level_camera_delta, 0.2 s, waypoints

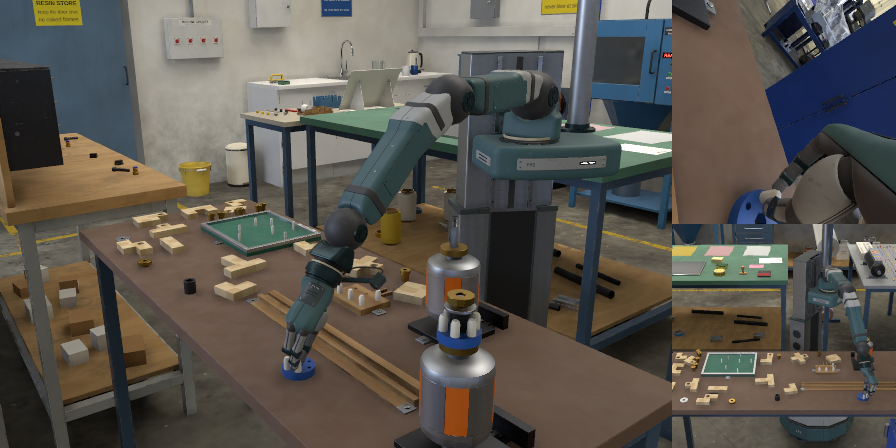R -75 533 957, -24 97 10, -43 -2 -90, 1, tips 16 35 124, 16 57 125, 6 45 63. Base. Camera 569, -1 29 96, 100 2 0

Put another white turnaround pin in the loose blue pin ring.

R500500500500500500503t500498500i500503500m500500500 B500500500
